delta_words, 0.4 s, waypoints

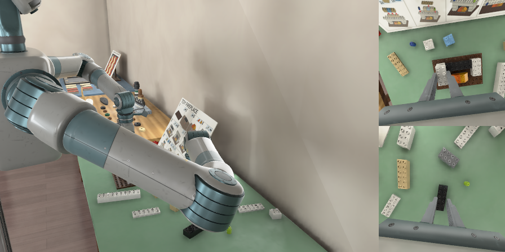R 23 623 869, 0 100 0, 69 0 -72, 29. L -275 610 1303, 0 100 0, 35 0 -94, 30. Base. Camera 675, 0 34 94, 100 0 0

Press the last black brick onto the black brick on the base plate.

L left 2 down 15 close 10
